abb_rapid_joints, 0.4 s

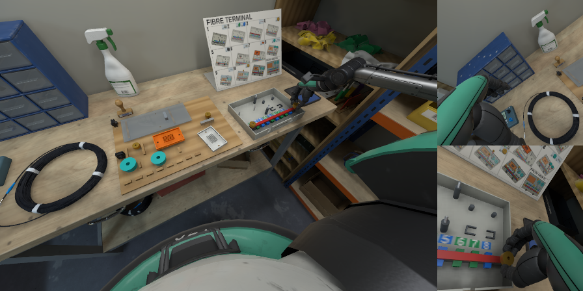R joints 58 90 -69 97 72 -42 28, 476 -505 955, -1 1 -100, 98 -20 -1, 18, tips 13 30 124, 23 64 125, 7 62 125, -10 41 64, -21 39 58. L joints 94 86 -41 117 89 -105 37, 360 377 1302, 0 -1 -100, -99 -16 0, 96, tips 15 12 123, 21 -106 124, 4 -106 125, -13 -107 122, -28 -104 102. Torso joints 318. Base. Head -18 52. Camera 94 -23 1363, 54 -19 -82, -30 -95 2
T_ROB_R: MoveAbsJ [57.9,90.0,-69.0,97.4,71.8,-42.2,28.2], vmax, fine, tool0;
T_ROB_R: g_MoveTo 17.9;
T_ROB_R: Set_thumb [12.5,30.0,124.2];
T_ROB_R: Set_index [23.4,63.6,125.1];
T_ROB_R: Set_middle [6.5,62.4,125.1];
T_ROB_R: Set_ring [-9.6,40.6,64.1];
T_ROB_R: Set_little [-21.2,39.0,57.9];
T_ROB_L: MoveAbsJ [94.2,85.9,-41.3,116.6,88.9,-105.4,36.6], vmax, fine, tool0;
T_ROB_L: g_MoveTo 96.0;
T_ROB_L: Set_thumb [15.1,12.0,123.1];
T_ROB_L: Set_index [21.1,-105.7,124.2];
T_ROB_L: Set_middle [4.0,-106.2,125.3];
T_ROB_L: Set_ring [-12.5,-106.9,121.5];
T_ROB_L: Set_little [-28.1,-104.4,102.2];
Set_torso [317.8];
Set_base [0.0,0.0,0.0];
Set_head [-17.6,51.9];

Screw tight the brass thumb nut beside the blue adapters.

T_ROB_R: MoveAbsJ [58.6,80.5,-66.1,100.0,46.3,-73.2,82.9], vmax, fine, tool0;
T_ROB_R: g_MoveTo 3.4;
T_ROB_R: Set_thumb [13.4,35.1,123.0];
T_ROB_R: Set_index [23.4,62.9,125.4];
T_ROB_R: Set_middle [6.5,60.2,124.4];
T_ROB_R: Set_ring [-9.6,40.5,61.1];
T_ROB_R: Set_little [-21.0,39.5,56.4];
T_ROB_L: MoveAbsJ [94.2,85.8,-41.4,116.4,88.8,-105.3,36.5], vmax, fine, tool0;
Set_base [0.1,0.0,0.0];
